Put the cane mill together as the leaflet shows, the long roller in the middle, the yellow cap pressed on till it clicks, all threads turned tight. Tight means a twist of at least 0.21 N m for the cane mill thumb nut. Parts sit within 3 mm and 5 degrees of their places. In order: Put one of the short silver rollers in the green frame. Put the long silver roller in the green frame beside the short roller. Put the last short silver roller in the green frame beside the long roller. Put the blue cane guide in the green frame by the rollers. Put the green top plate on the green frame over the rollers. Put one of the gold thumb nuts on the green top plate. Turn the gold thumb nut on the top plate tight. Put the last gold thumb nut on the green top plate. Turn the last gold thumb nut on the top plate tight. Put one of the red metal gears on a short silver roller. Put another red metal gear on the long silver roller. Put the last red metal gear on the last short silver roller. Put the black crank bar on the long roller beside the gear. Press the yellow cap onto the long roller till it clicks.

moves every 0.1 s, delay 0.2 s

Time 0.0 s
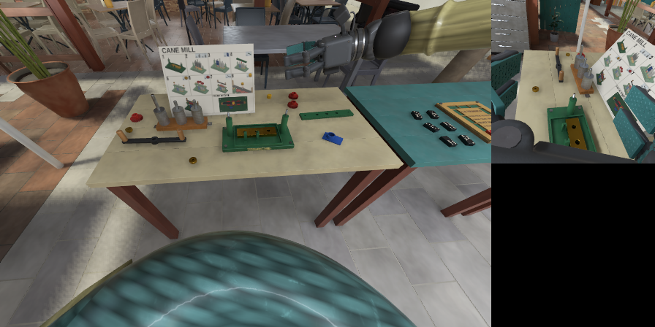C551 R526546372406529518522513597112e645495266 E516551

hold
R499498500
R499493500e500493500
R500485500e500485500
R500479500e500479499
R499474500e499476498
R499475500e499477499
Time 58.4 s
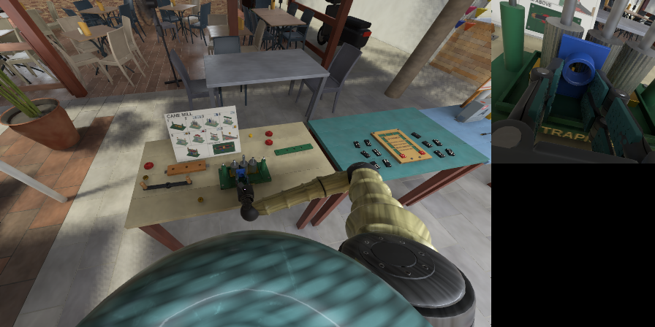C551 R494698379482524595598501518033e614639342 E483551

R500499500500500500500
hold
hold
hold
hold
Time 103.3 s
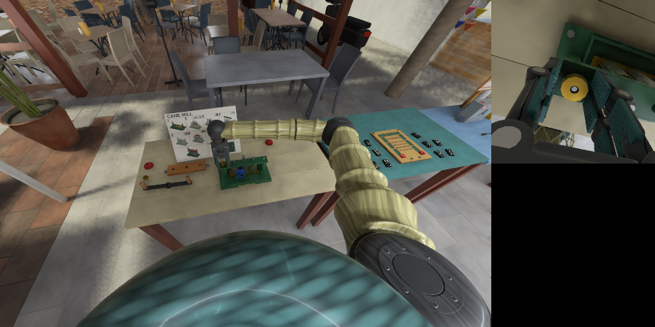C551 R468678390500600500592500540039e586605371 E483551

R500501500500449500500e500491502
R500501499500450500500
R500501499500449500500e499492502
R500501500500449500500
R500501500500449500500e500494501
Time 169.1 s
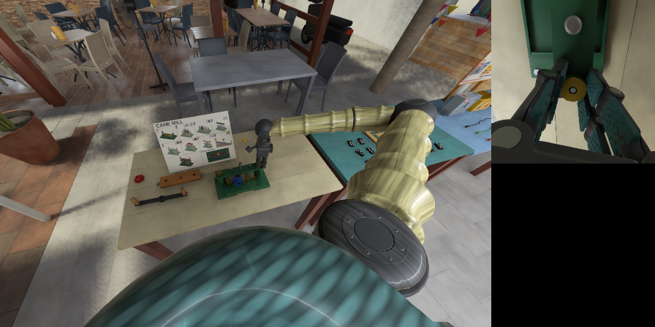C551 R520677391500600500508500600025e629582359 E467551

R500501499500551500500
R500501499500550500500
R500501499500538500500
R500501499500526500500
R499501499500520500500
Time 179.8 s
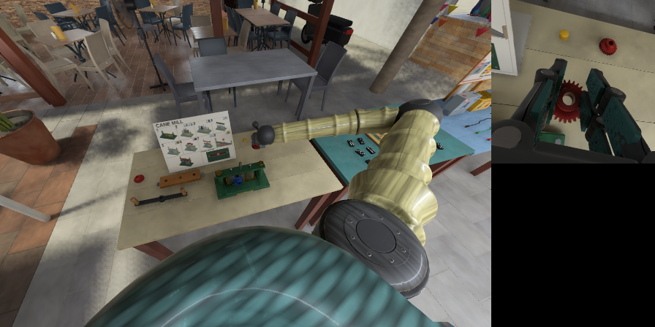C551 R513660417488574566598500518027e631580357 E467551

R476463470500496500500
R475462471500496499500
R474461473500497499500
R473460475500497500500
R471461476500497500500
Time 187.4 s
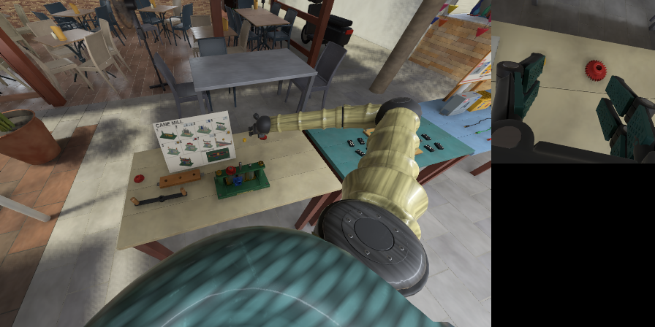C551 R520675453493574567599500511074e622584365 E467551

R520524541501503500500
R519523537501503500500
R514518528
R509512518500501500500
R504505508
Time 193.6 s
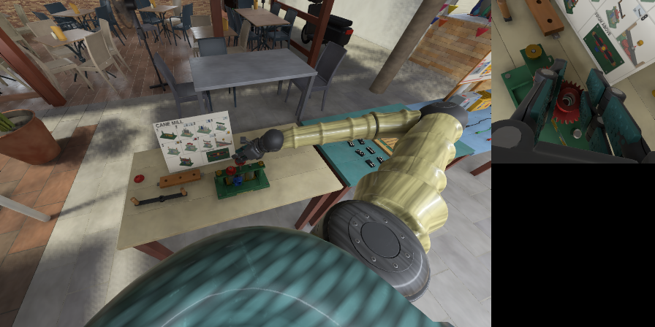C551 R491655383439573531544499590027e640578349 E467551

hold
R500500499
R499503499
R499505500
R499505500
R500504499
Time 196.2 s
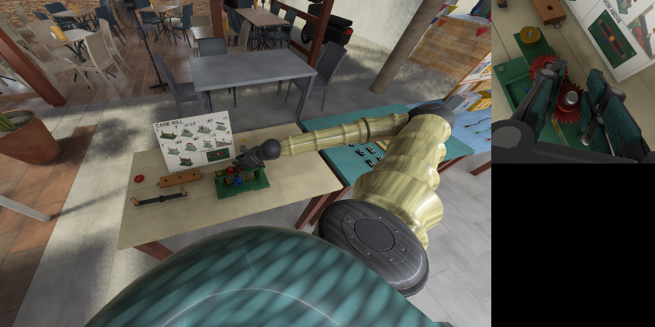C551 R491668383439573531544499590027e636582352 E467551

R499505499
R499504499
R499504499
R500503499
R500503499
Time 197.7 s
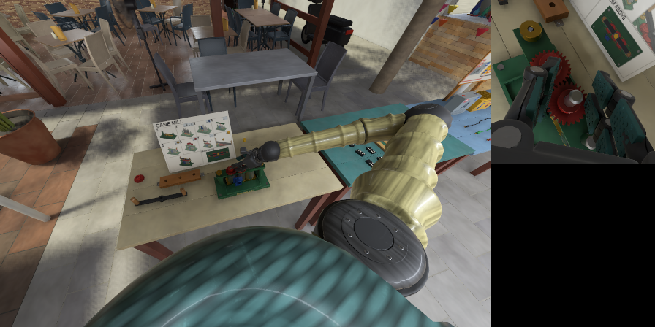C551 R491670383439573530544500590042e636582353 E467551

R513467491
R511457491
R503451495500501500500
R495448499
R490445501
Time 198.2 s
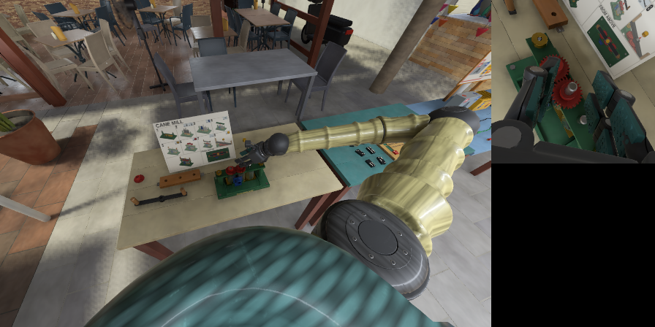C551 R496652380439573530544500590042e645578343 E467551

R487446501500501500532
R479451500
R468460501500501500500
R455479502500501500500
R447498503500501500500e452497549
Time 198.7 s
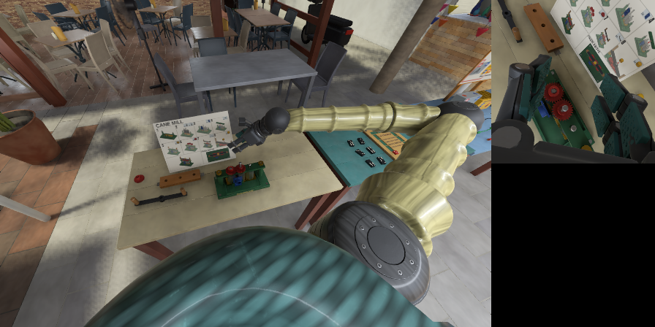C551 R484624380440573531546500589074e640574349 E467551

R447513502e447505547
R449521501500501500500
R451523501
R451524501
R450524501501501501500
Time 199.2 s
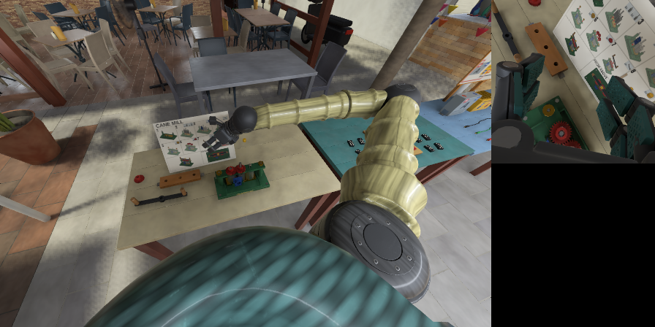C551 R459632381440574532547500588074e612575372 E467551

R450525501
R450525501e446518522
R451525501500501500500
R451525501
R450526501
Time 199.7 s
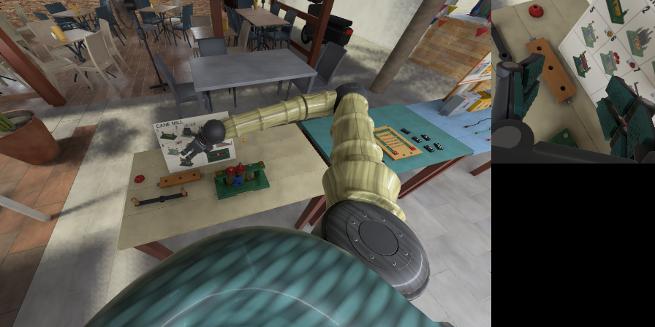C551 R432646382441574533548500588074e583584386 E467551

R450525502501501501500
R451525502
R451525501500501500500e448521504
R452525502500501500500
R451526502
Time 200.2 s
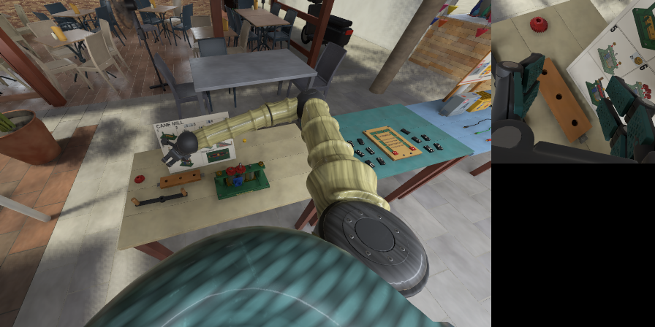C551 R405659383441573534549500587074e554592391 E467551

R451524502
R451524501501501501500
R452525502
R452525502
R451525502500501500500e451520487
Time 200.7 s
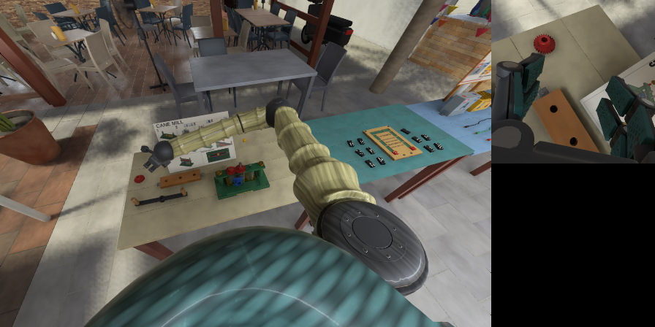C551 R379672384441573534551500586074e526600389 E467551

R451525502
R451525502
R453523502501501501500
R457521501
R466516502
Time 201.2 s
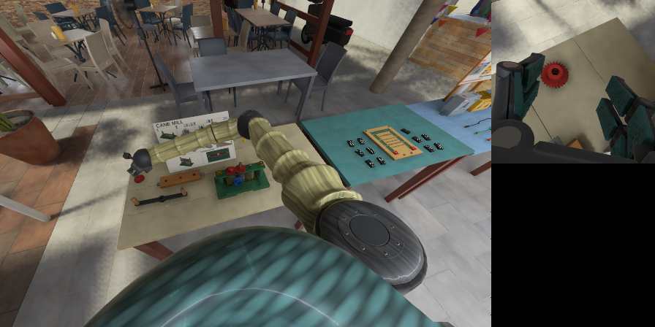C551 R352684385442573535552501585074e500609380 E467551

R477510502
R490505501
R498502501
hold
hold
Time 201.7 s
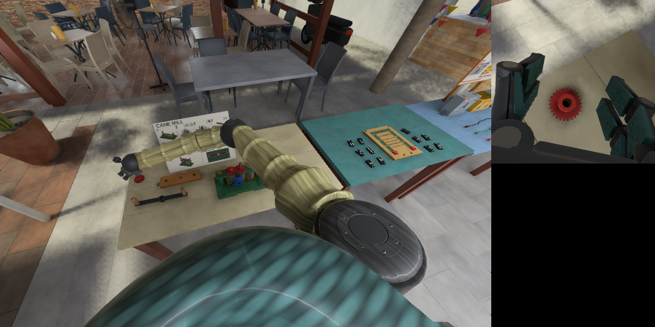C551 R341689386442573535552500585074e489612375 E467551

hold
hold
R501500500
hold
hold
hold
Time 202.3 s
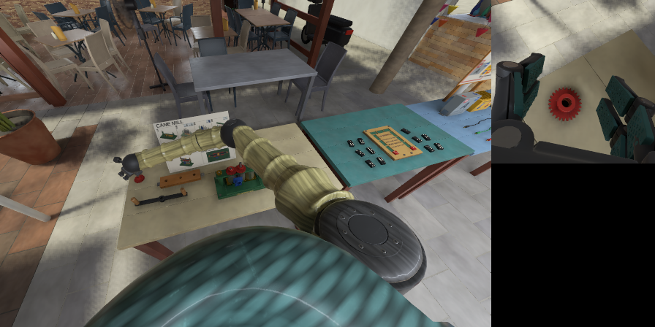C551 R341690386441573536552500585074e489612375 E467551

R499509501500500500470
R499517502
R499521502501501500500
R498519502501501500500
R499516501
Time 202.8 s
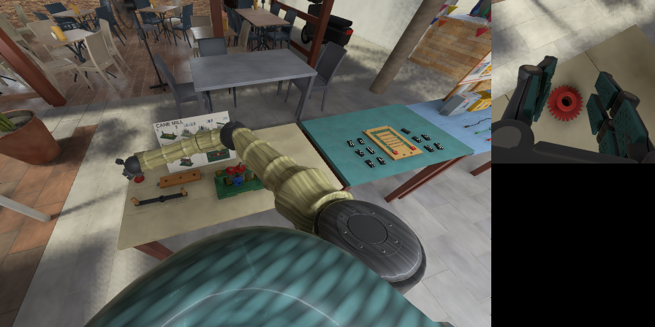C551 R341696387442573536553500585044e488615373 E467551

R501512501
R501506500
R500502500
hold
R500500499500500500460
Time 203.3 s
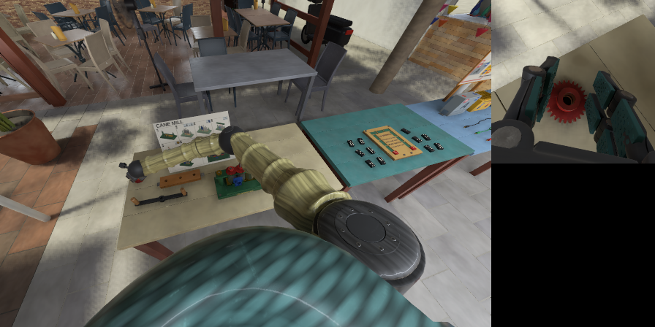C551 R340701387442573536553500585044e487618371 E467551

R500500500500500500460
R500500500500500500460
R500500500500500500472
Re501502500
hold
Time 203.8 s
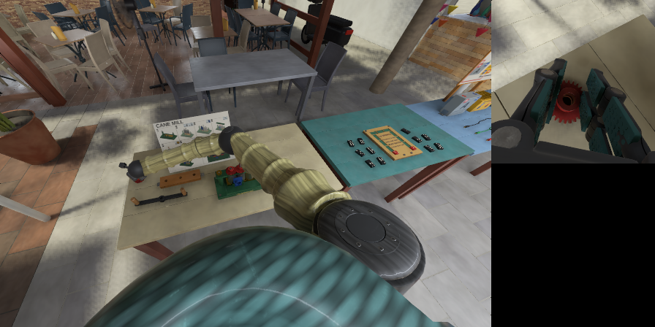C551 R340701387442573536553500585027e487618371 E467551

hold
hold
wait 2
R503488500
R509477500500501500500
R525473500500503500500
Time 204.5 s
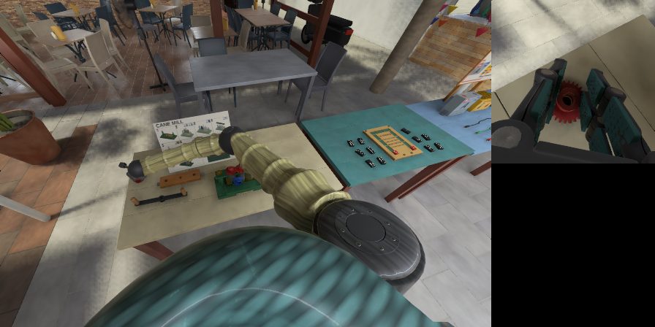C551 R341700387442573537553500585027e488617372 E467551

R541476499500504500500e539490520
R549478501500505500500e546493520
R551480501499505500500
R551482500500506500500
R551481500500506499500
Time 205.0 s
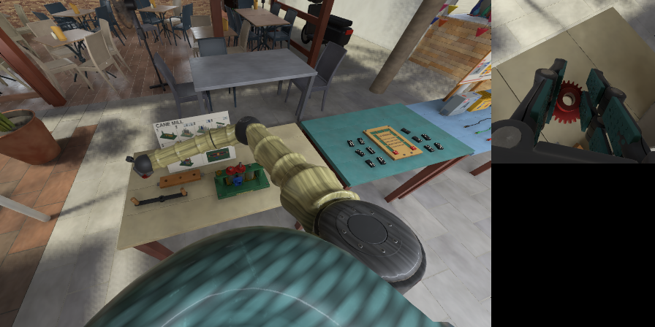C551 R362687387445573541559500581027e508612382 E467551

R552481500500506499500
R553481501500505500500e546493509
R553482501500505500500
R552482500500506500500
R552481500500506500500
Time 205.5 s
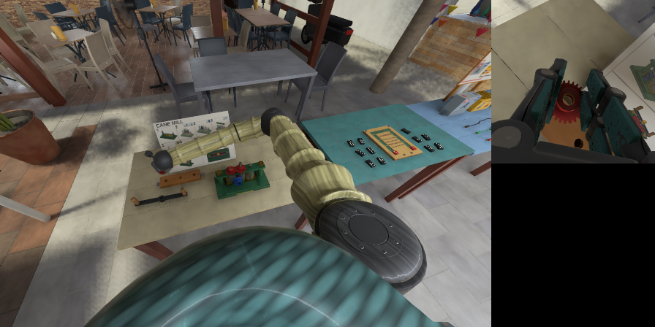C551 R390677387449573546567500574027e533607388 E467551

R552481500500506499500
R552481500499506499500
R552481500499506500500e547490498
R552481500500506500500e549491496
R553482500500506500500e549489494
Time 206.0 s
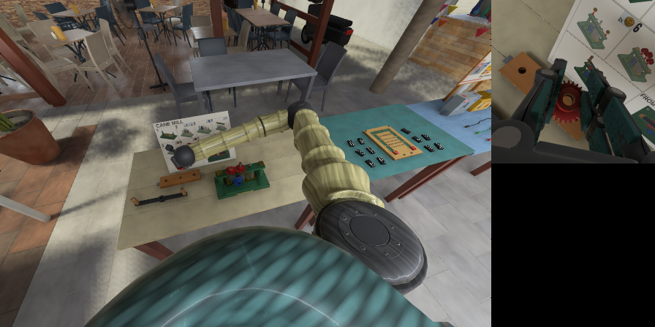C551 R418667387454573551575500566027e558600389 E467551

R552481501500506499500e547489492
R552481500500505499500e547486490
R552481500500506500500e549485488
R552481500500506500500e548486485
R553481500500506499500e549488482
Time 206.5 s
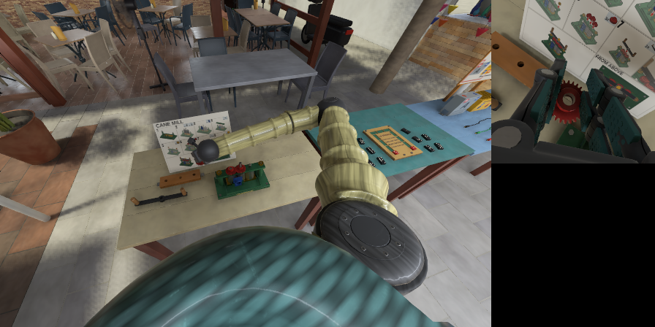C551 R447657388460573556581500558027e584594384 E467551

R552481501500506500500e550487479
R551481500500506500500
R552481500500506499500
R553482500500506499500
R552486500500506500500
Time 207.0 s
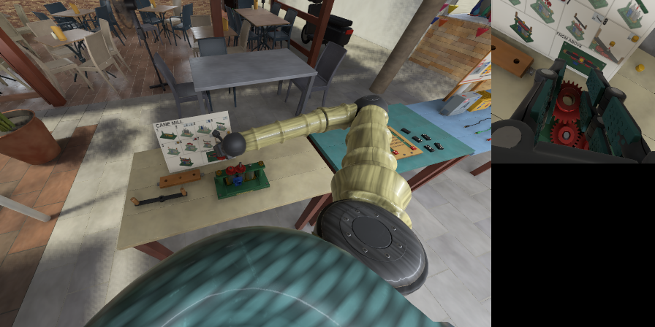C551 R475647388466573560587500549027e611586372 E467551

R551501500500506500500
R546518500500506500500
R536532500500506500500
R525538500500506499500
R515534500
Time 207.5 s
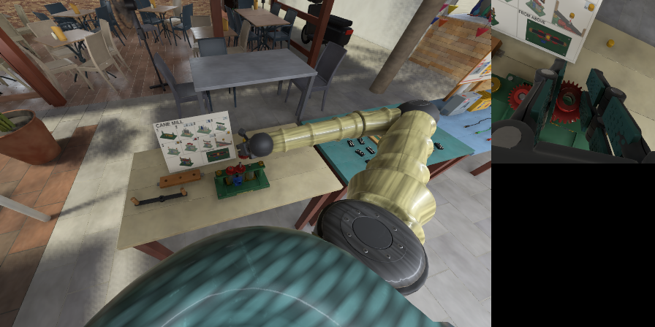C551 R500651388473573563592501540027e632583356 E467551

R506524499
R502512498
hold
hold
hold
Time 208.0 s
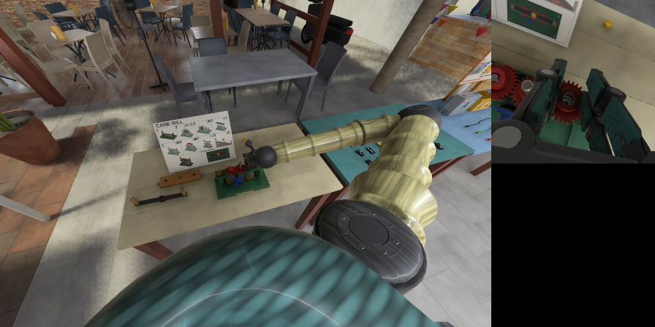C551 R504662388475573564593500537027e633585355 E467551

hold
hold
R499498500
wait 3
R500500498
R500502497
R500504498
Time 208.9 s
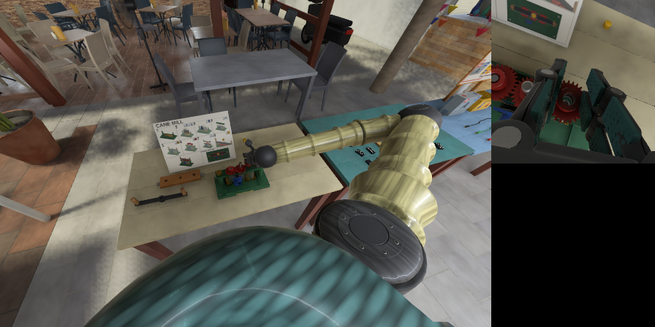C551 R504662388475573564593500537027e633585355 E467551

R500505499
R500505499
R500505499
R500505499
R500505499
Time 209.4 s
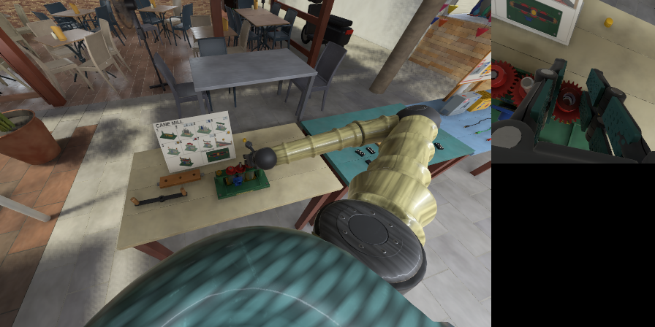C551 R504665388475573564593500537027e632586356 E467551

R499505499
R499504499
R500504499
R500504499
R499505499e500504500
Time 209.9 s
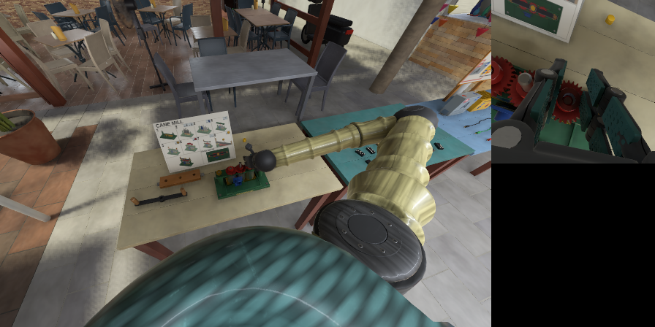C551 R504668388475573564593499537027e632586356 E467551

R499505499e499505500
R500504499
hold
hold
hold
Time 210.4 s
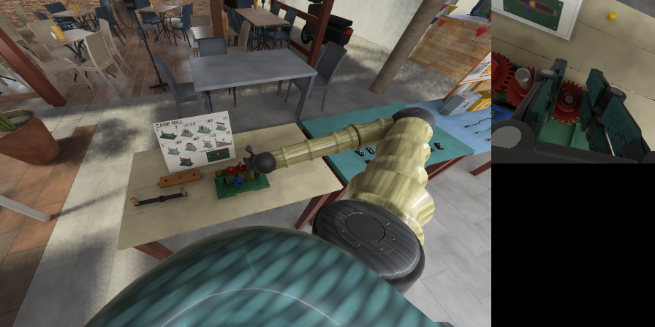C551 R504671388475573564593500537027e631588356 E467551

R499499499500500500514
hold
hold
hold
R501495497
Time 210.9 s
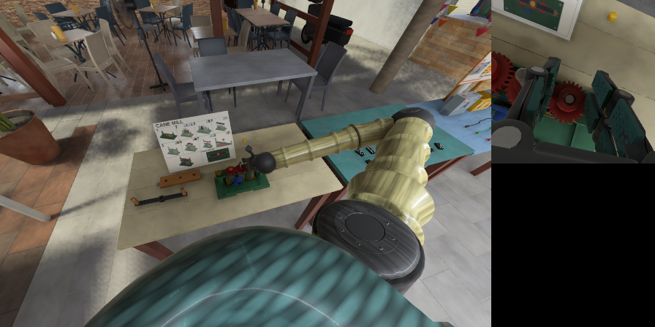C551 R504670388475573564593500537042e631588356 E467551

R502485493
R499472489500498500500
R492460489500494499500
R480463489499489498500
R466477489499485498500
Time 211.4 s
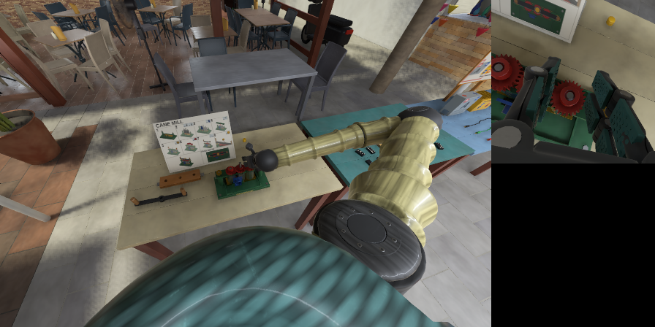C551 R504659384473573563591499540042e634584354 E467551

R455496489499484497500
R451508489498484497500e465512529
R449515488498484498534
R450516487499484498500
R450516487499484498500
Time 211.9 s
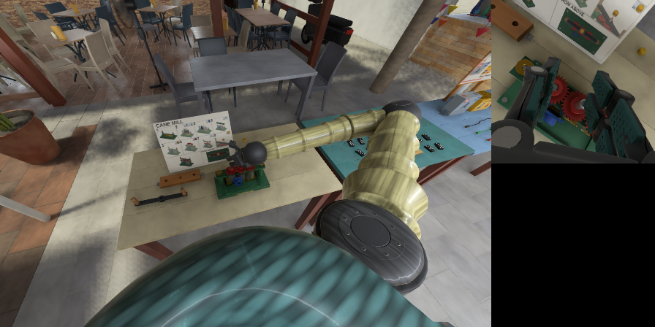C551 R481658378460576551576497565042e620588366 E467551

R450516487499485498500
R450516488499485498500e455510523
R451516488499485498500e455511520
R451516487498484498500e454509518
R450516487498484498500e452506517
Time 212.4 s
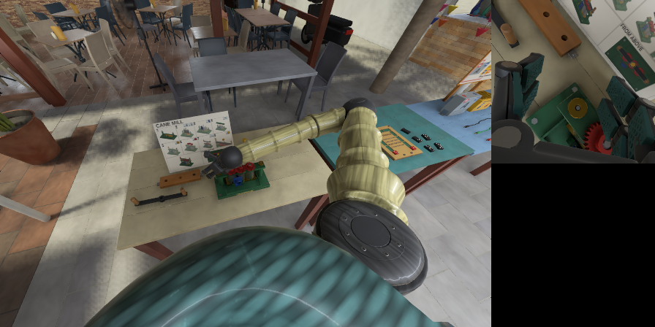C551 R454666371451579537554495584076e595593380 E467551

R450516487499484498500e451505515
R450516487499484498500e450505513
R451516487499485498500e449504511
R451516488498485498500e449503509
R451516488498485497500
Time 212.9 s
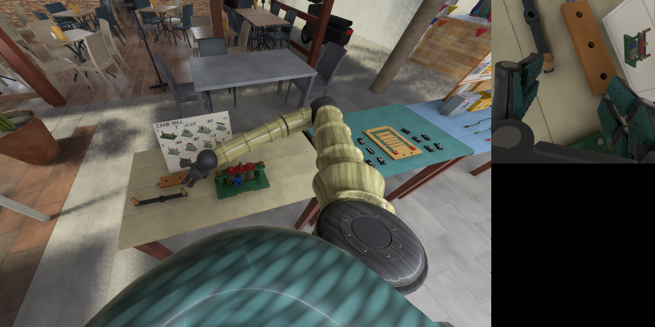C551 R427676364446582519527495596076e568596388 E467551

R451516488499485497500
R450516487499484498500
R450516488499484498500e445500500
R453516489499485498500
R456516489499486498500
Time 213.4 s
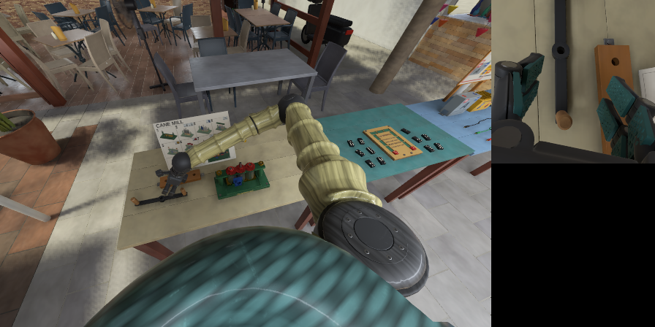C551 R400685358448585501498497600076e538595391 E467551

R463514491499488499500
R473511493499492499500
R485507497500495499500
R495503499500498500500
hold
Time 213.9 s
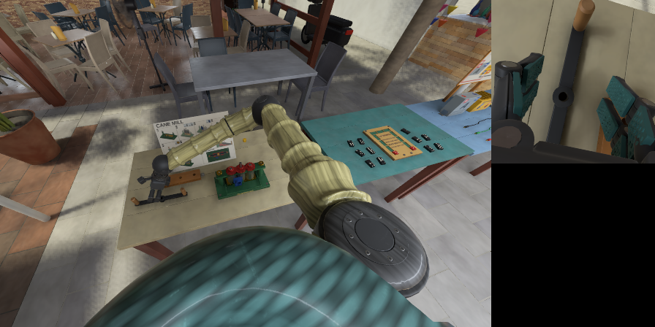C551 R382692353451587490479500598076e517595388 E467551

hold
hold
hold
hold
R501500500
hold
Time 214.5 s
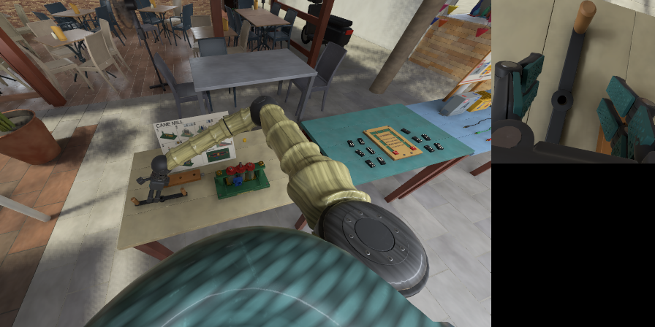C551 R382692353451586490479500598076e517595388 E467551

hold
hold
R500510498500499500476
R501520497e497514497
R502523497499499499500e498515497
R501520499e498513497
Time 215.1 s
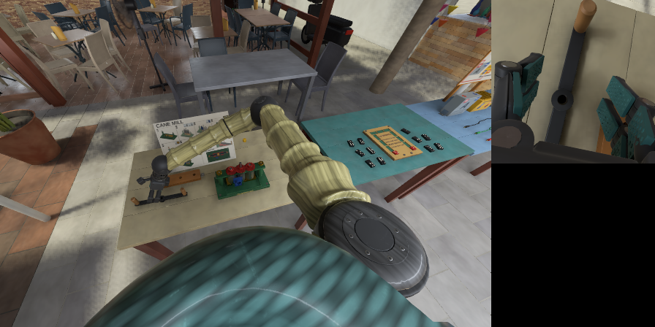C551 R382695353451586489478500598072e517598388 E467551

R500517500
R501513499
R500506499
R500502500
hold
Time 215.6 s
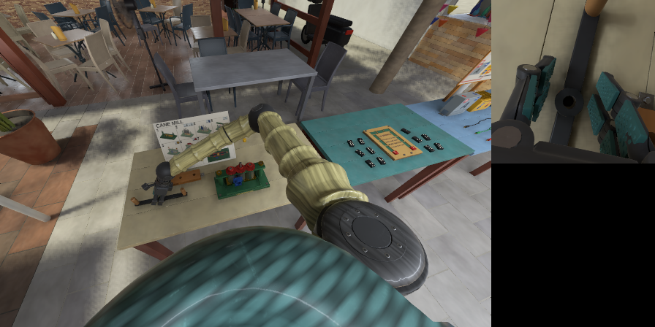C551 R383704352452587488477501597052e516603386 E467551

R500500500500500500460
R500499500500500500460
R500500500500500500460
R499500500501500500460
hold
